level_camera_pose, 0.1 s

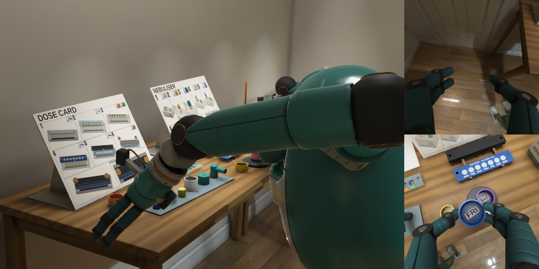R 219 484 1829, -30 86 41, 78 -3 63, 38, tips 0 -28 145, 12 27 146, -12 27 146. L -140 398 854, -57 79 24, 40 0 92, 65, tips 0 42 146, 12 -40 147, -12 -40 147. Base. Camera 602, 1 25 97, 100 -3 0
R555621707470586541578497563038t500500500i500500500m500500500 L465600464443579524540500592065t500500500i500500500m500500500 B500500500

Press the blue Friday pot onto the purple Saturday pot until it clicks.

R560623712476586544585497553023t500528489i500477493m500477493 Li500499500
